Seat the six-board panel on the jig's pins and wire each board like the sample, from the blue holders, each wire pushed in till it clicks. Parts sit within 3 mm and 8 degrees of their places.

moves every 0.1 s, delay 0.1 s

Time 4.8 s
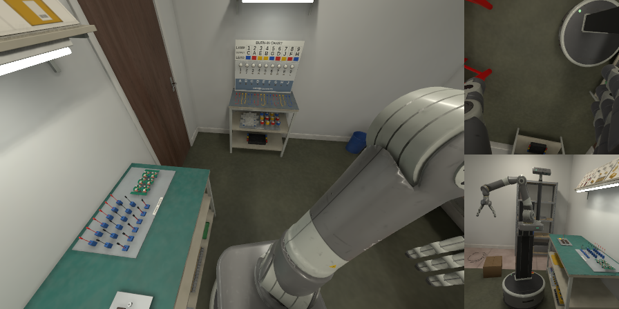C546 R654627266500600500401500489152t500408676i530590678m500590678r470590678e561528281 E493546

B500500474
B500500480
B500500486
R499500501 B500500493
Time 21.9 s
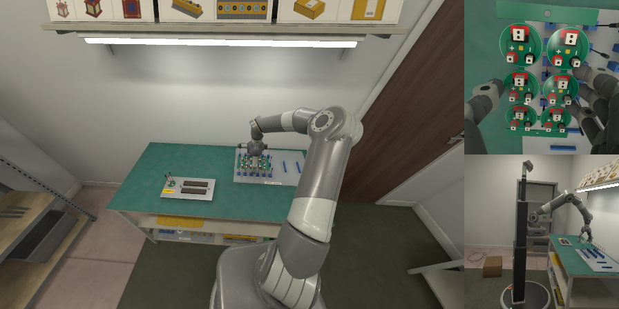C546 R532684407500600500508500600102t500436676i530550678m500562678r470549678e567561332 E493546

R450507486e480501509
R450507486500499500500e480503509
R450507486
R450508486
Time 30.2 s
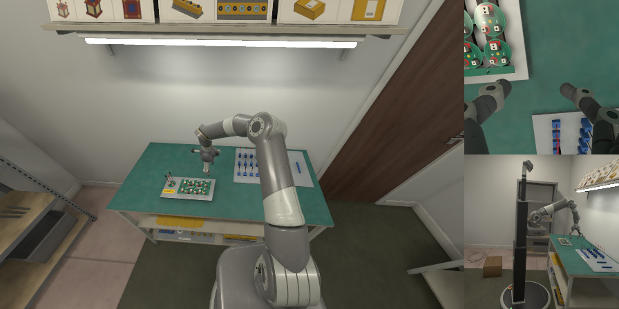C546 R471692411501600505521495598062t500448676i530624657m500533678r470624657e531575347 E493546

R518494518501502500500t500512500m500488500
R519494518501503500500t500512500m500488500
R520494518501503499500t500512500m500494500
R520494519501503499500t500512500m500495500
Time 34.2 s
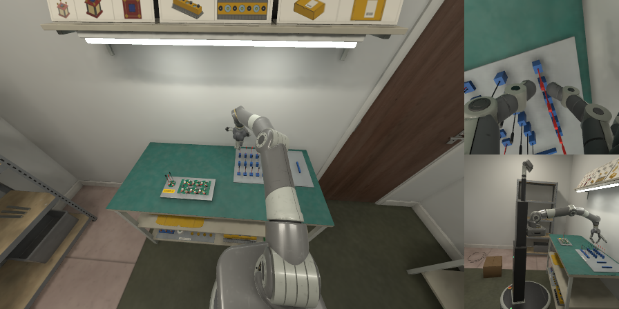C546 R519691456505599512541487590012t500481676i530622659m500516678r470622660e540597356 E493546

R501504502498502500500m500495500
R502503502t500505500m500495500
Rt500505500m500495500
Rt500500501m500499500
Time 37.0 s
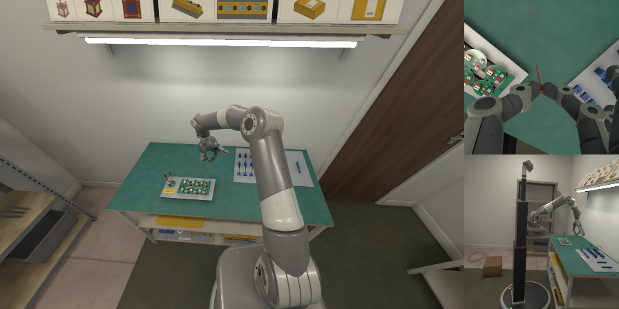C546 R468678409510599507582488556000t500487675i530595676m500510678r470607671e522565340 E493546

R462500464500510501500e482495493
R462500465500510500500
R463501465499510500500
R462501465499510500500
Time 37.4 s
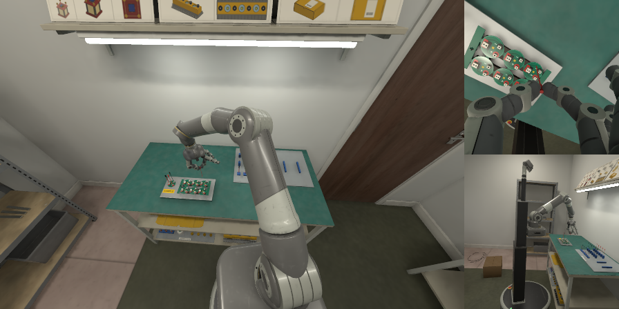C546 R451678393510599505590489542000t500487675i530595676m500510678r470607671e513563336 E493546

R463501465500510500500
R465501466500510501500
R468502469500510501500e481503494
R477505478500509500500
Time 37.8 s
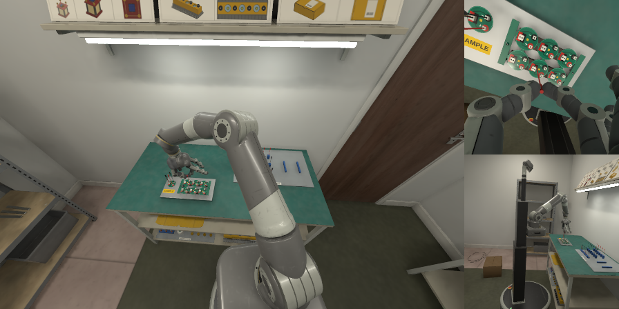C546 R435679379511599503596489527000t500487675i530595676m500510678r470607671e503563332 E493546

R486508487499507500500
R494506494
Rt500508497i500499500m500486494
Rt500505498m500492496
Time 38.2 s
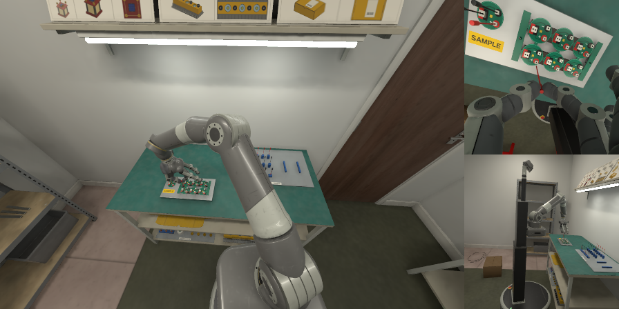C546 R431681375511599502597489521000t500487675i530595676m500510678r470607671e500565332 E493546

Rt500504498i500501500m500493497
Ri500502499r500501499
R500502502i500502499r500502499
R500504503i500502499
R500506503
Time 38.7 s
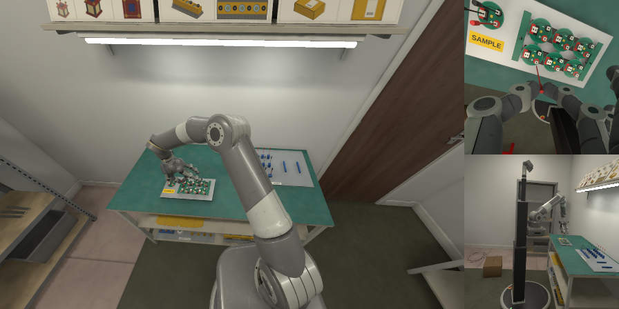C546 R431682376511599502597489521001t500486675i530596676m500511678r470607671e499566333 E493546

R500506501501500500500
R501506499
R501506499
R500504500
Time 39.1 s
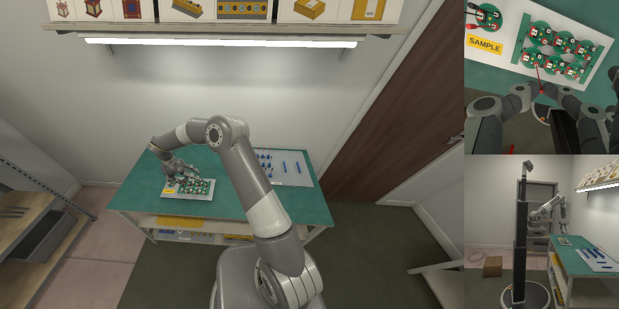C546 R431684376511599503597489521001t500486675i530597675m500511678r470609670e499567333 E493546

hold
hold
hold
R500501500t500507497i500501499m500489495
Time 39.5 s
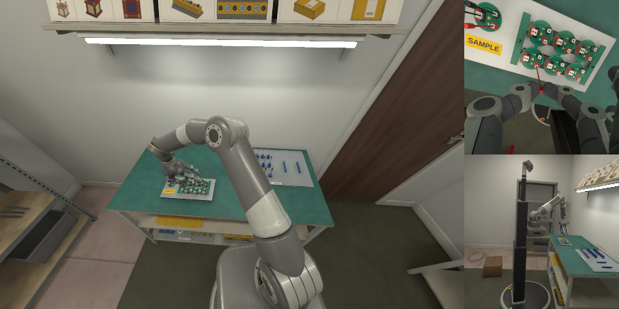C546 R431685376511599503597489521001t500486675i530597675m500511678r470609670e499567333 E493546

R500503500t500510496m500485493
R500505500i500499501r500499500
R501507500t500511496i500498501m500483493
R501508500t500513495m500480491r500497501
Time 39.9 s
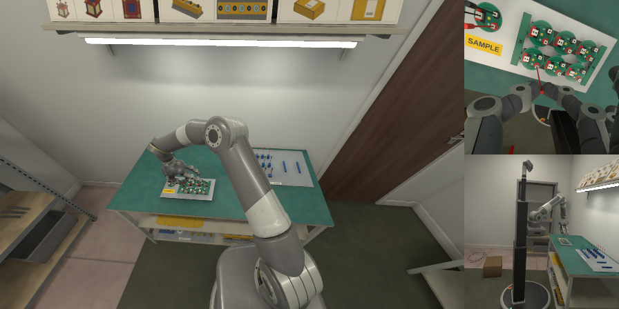C546 R431686376511599503597489521000t500487675i530597675m500510677r470608670e498568333 E493546

R501509500t500515493i500498501m500476488r500494503
R501509500t500516493m500473486r500492504
Rt500518492m500470484r500492504
Rt500520491m500466481r500493503
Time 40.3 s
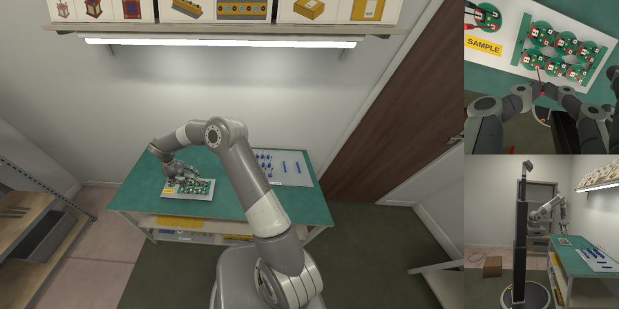C546 R430687376510599503597489521000t500488674i530595676m500510677r470601673e498568334 E493546

Ri500499500r500495502
Rt500515493m500474487r500498501
R501504500t500505498i500501500m500491496r500501500
R501501500t500499500i500501500m500501500r500503499
R501500500t500498500m500501500
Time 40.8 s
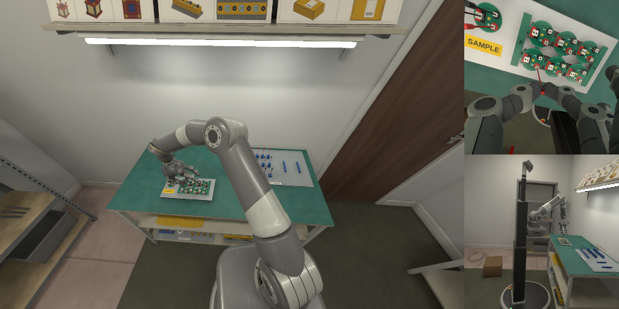C546 R431686376511599503597489521000t500488674i530595676m500512677r470597675e498568333 E493546

R502499500t500496500m500502500
R501496500m500502500
R501493500t500497500
R500489500i500502499m500502500r500502499
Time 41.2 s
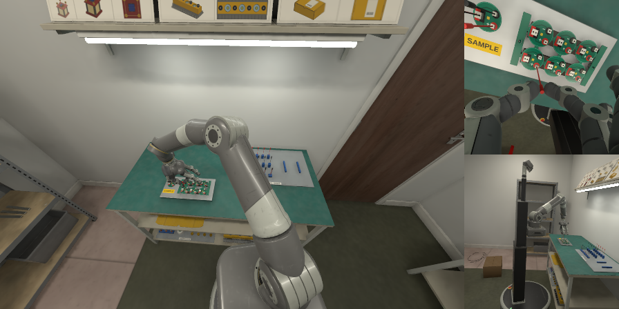C546 R431685376511599503597489521006t500484674i530596676m500514678r470598675e499566333 E493546

R501484500t500498501i500515492m500502500r500514492
R503476502500495500500t500498501i500517490m500502500r500516490e509490497
R508471505500489500500t500498501i500516490r500516489
R522478515499486500500i500515489r500514490
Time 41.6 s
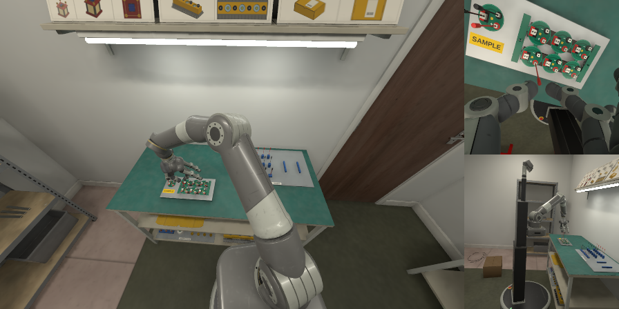C546 R432678376511599503596489524010t500482675i530607670m500516678r470609669e501563331 E493546

R534490523499484500500i500512491m500501500r500510492
R541500528500483500500t500499500i500509493r500506495
R541504529500483500500r500502498
R541506528500483499500i500502498r500503497e528501510
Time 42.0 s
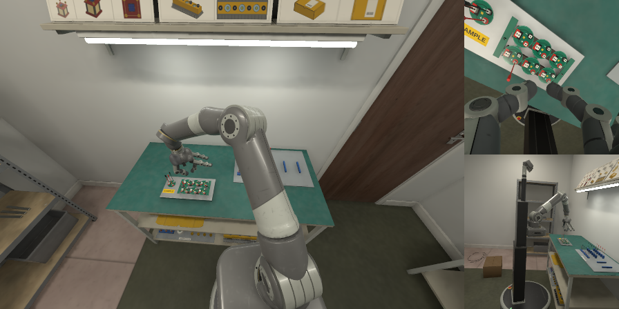C546 R447673387509599506586489550012t500481675i530624658m500517678r470620661e514558332 E493546

R541507528500483499500
R542507529500483500500r500505496
R542506529500483500500i500503497r500503497
R541506528500483500500r500505496
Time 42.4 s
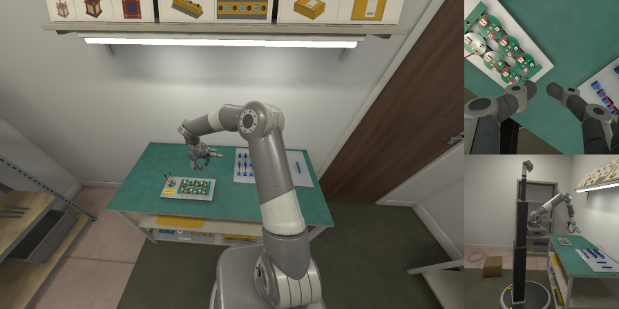C546 R466676399508599508570489571013t500481675i530622660m500517678r470622659e526560336 E493546

R541506528500482500500r500502498
R541506528500483500500e528508508
R541506529501483500500e528510508
R541506529501483500500e526510507
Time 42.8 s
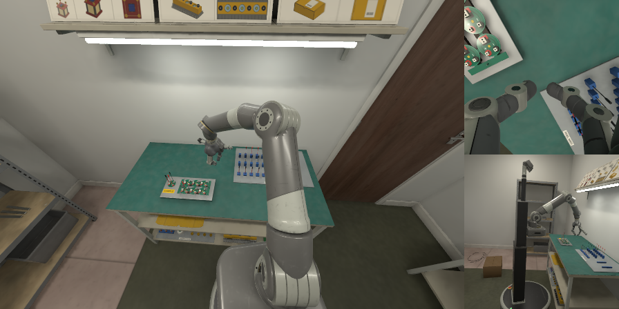C546 R484678412505599510548489587013t500481675i530622659m500517678r470624657e538563339 E493546

R541506528500483499500e525512507
R541507528500483499500
R541507529500483500500
R540506527501483500500
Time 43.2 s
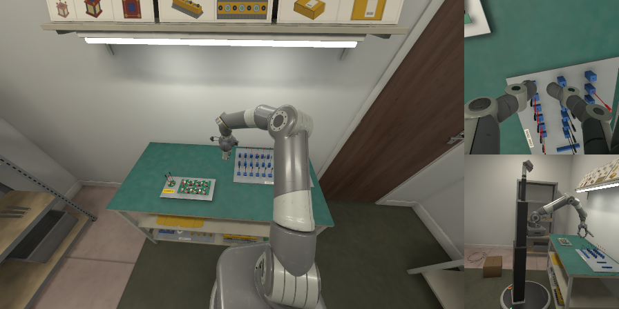C546 R502681424503599511523489597013t500481675i530622659m500517678r470625657e549569343 E493546

R537506524501483500500
R527506519500486500500
R517506512500489500500
R508503506
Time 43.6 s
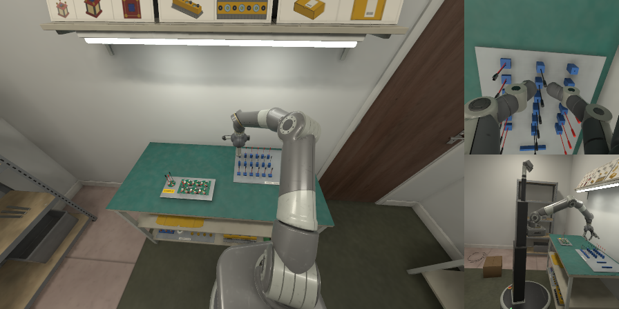C546 R516684434500599511500489599013t500481675i530622659m500517678r470625657e556575345 E493546

hold
hold
hold
R500504500500499500500
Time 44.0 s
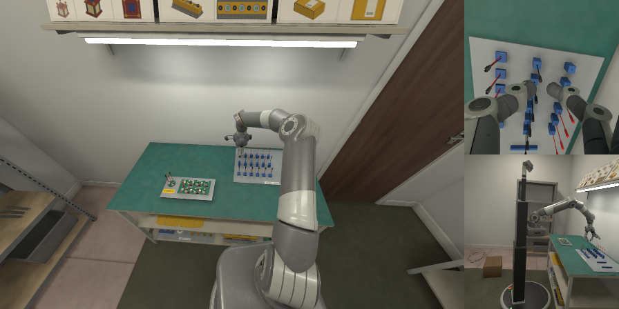C546 R518684434500599511497489599013t500481675i530622659m500517678r470625657e556575345 E493546

R500507500
R500512500
R499515500501499500500
R499514500e502508504
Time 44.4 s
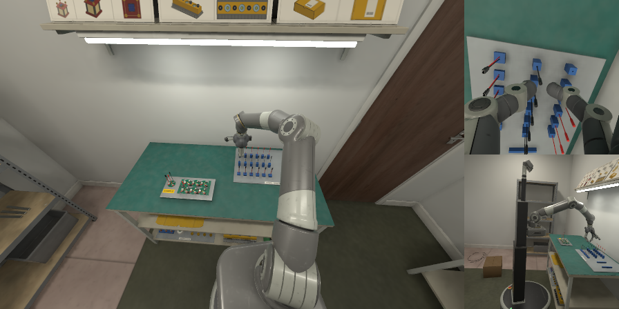C546 R518689434500599511496489599013t500481675i530622659m500517678r470625657e556577346 E493546

R500510500500500500500t500503500i500503497m500497500e502507503
R501505500500502500500t500504500m500496500e500504503
Rm500496500
R500500500500501500500t500504500i500503497m500496500
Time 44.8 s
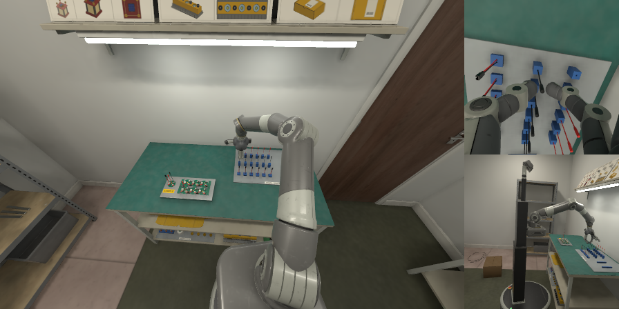C546 R517692435500599512496488599008t500483675i530622660m500515678r470625657e557580347 E493546

R500500500t500504500m500496500
Rt500504500m500496500
Rt500501500m500497499
Rt500504498i500501499m500490496r500495504
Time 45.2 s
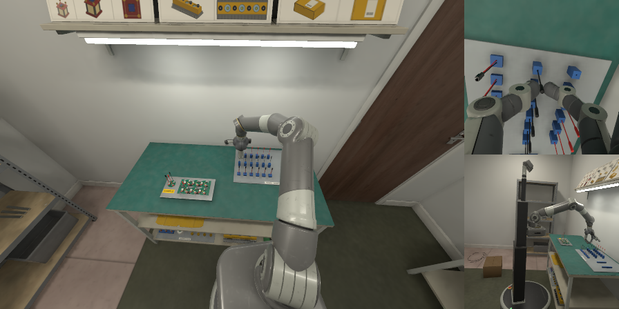C546 R517692435500599512497488599003t500486676i530621660m500512678r470625657e556580347 E493546

R500499500t500509495i500497503m500484492r500493506
R500496500t500510495i500493505m500484492r500493506
R500492499t500511496i500492506m500484493r500492506
R500489499i500492506r500492506
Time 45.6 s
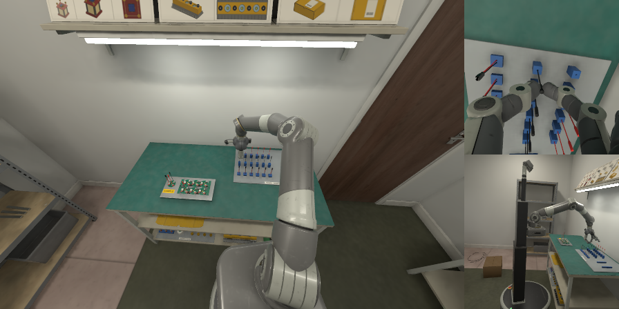C546 R517691435500599512497488599000t500487675i530615665m500510677r470618663e557578346 E493546

R500487500i500492505r500492506
R500486500i500493504r500492505
R499484500500501500500r500492505
R495481497500505500500i500494503r500492505
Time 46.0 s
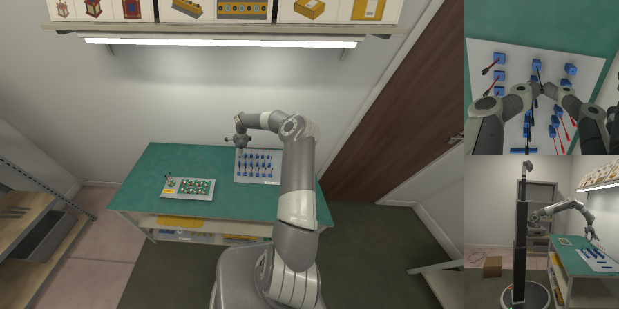C546 R517686435500599512497488599000t500487675i530606671m500511678r470609669e556576345 E493546

R489479493500510500500i500493504r500492504
R477484485500514500500
R466492477500516500500i500495503r500496502e482485494
R460497474499517499500i500497501r500495502e479488495
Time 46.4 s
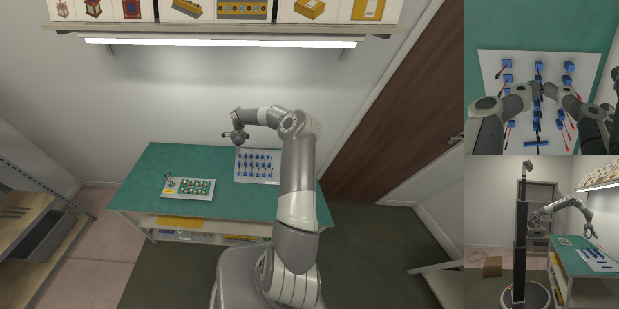C546 R510678430502599512514488598000t500487675i530599675m500511678r470599674e550568342 E493546

R459500474499518500500
R459501474500518500500
R459500473500517500500i500498501
R459500473500517500500
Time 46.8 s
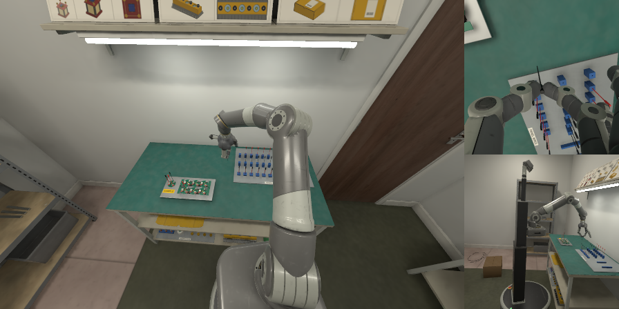C546 R492678418505599511540488591000t500487675i530597675m500511678r470595676e539563340 E493546

R460501474500517500500e476496497
R459501474499517500500
R459500474499517501500
R459500474500517501500
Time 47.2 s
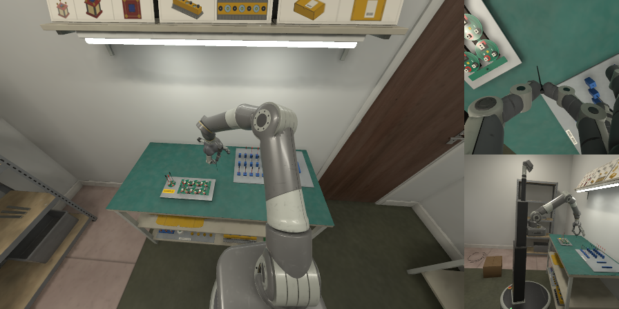C546 R476678408507599509560488579000t500487675i530595677m500511678r470595676e530562339 E493546

R460500474500517500500
R460500474500517500500
R460501474500517500500e474504495
R460501474500517500500e475506496
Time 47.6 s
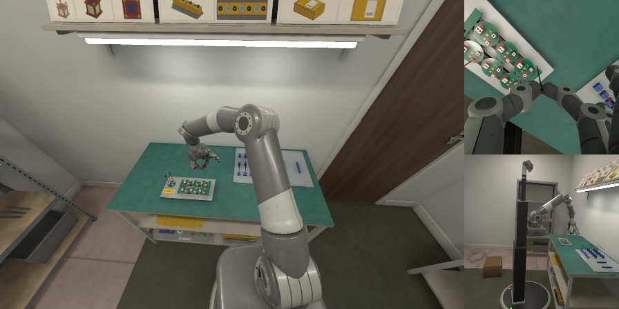C546 R455678395509599506581489557000t500487675i530595677m500511678r470595676e515563336 E493546

R460500474500517500500e473506495
R460501475500517501500
R463503476500516501500
R474506483500514500500
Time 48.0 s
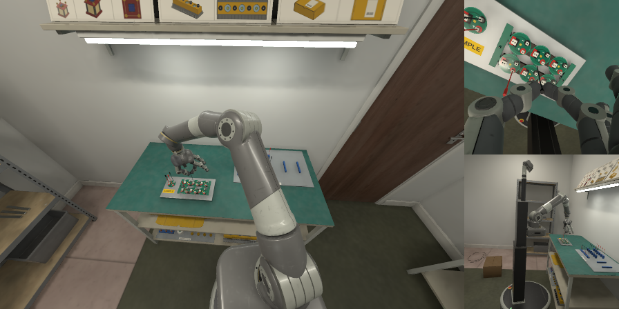C546 R440679386510599504592489536000t500487675i530595677m500511678r470595676e506564335 E493546

R485507490500510500500
R494505496500505501500
hold
hold
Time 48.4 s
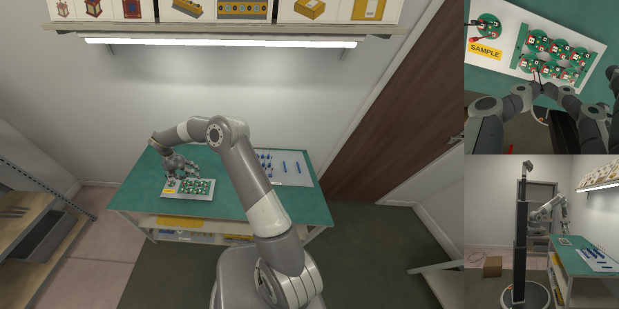C546 R431681380511599502597489521000t500487675i530595677m500511678r470595676e500567333 E493546

R500500500500500500500
hold
R500503501
R500505502
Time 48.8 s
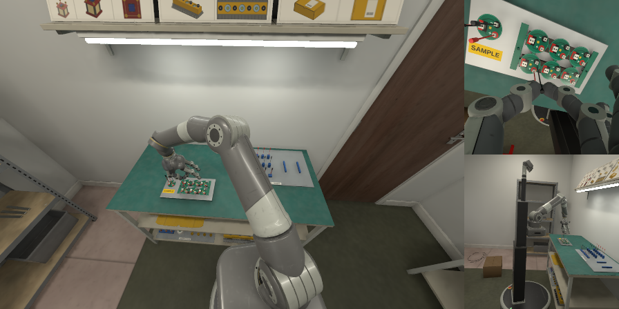C546 R431681381511599502597489521000t500487675i530595677m500511678r470595676e499567334 E493546

R500506502
R500506501
R500506500
R500505500
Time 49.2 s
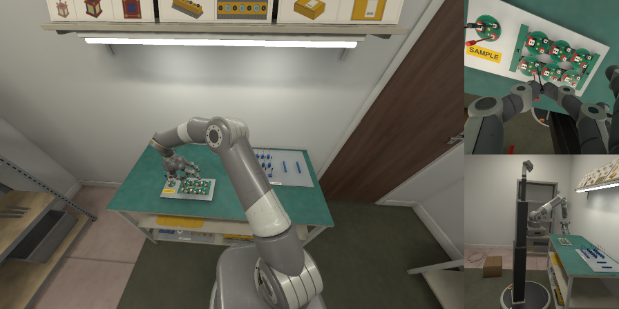C546 R431684381511599502597489521000t500487675i530595677m500511678r470595676e499569334 E493546

R500503500
hold
hold
R501502500t500513494i500501499m500480490r500501500
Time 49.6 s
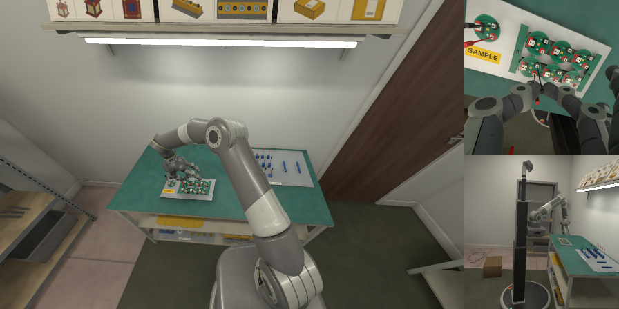C546 R431685381511599502597489521000t500487675i530595677m500511678r470595676e498569335 E493546

R501504500t500520490i500502499m500470483r500502499
R500505500t500521489i500501499m500467481r500501500
R500506499t500521489
R500508499i500499500r500499500
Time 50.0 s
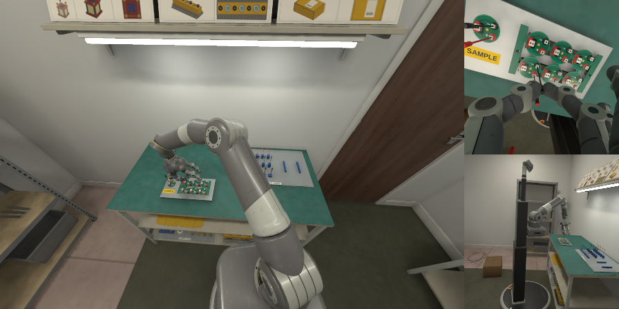C546 R431686381510599503597489521000t500488675i530596676m500511677r470596676e498570335 E493546

R501509500
R501508500
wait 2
R501504499t500510495m500482492
R501501499t500499500m500499500
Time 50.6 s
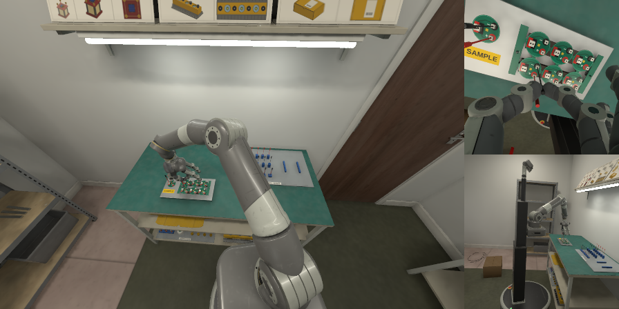C546 R431687381510599503597489521000t500489674i530595676m500511677r470595676e498570335 E493546

R500500499t500499500m500501500
R500499499t500498500m500502500
R500496500t500497500m500503500
R500493500e503498501
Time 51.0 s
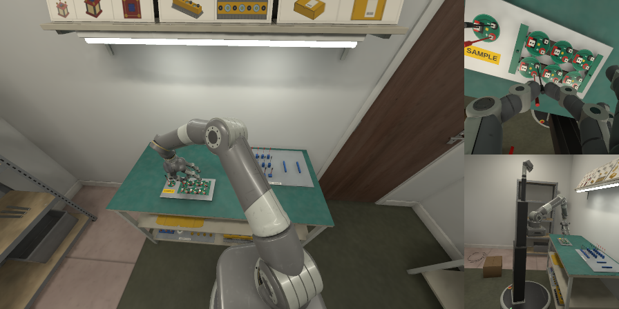C546 R431686381511599502597489521005t500486675i530595676m500514678r470595676e498569334 E493546

R500489500e504496500
R501484500t500498500i500512494m500502500r500512494e504493497
R503476502500497500500t500497501i500517491r500520489
R508471506500494500500i500521488
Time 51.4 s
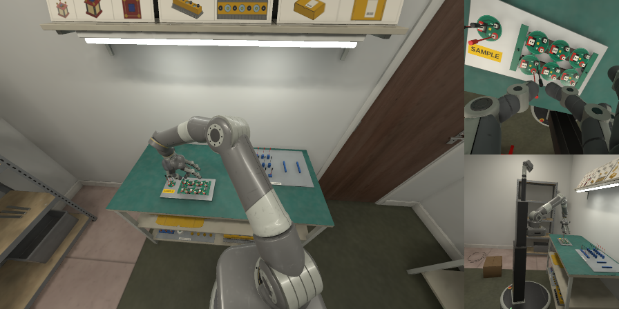C546 R432679381511599503597489523009t500483675i530604671m500516678r470605671e501566333 E493546

R522477516500492500500t500497501i500518488m500501500r500515490
R536489527500490500500i500512490r500512491
R543499533499489499500i500507494r500509493
R543504533499490499500i500504496r500505495e526502511
